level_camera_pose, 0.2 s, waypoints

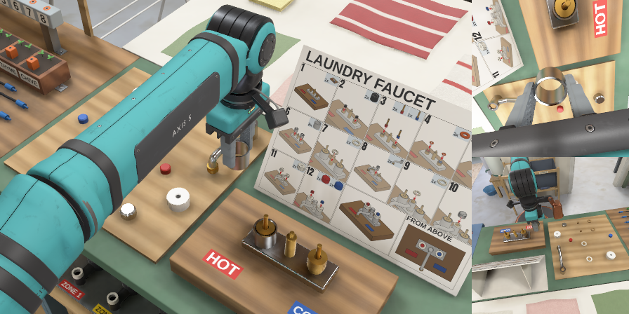R 5 686 670, -1 100 0, -58 0 -81, 40. Camera 873, 0 72 69, 100 0 0
R501672417499600500442500419040

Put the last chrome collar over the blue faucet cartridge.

R513670404500600499442500419029
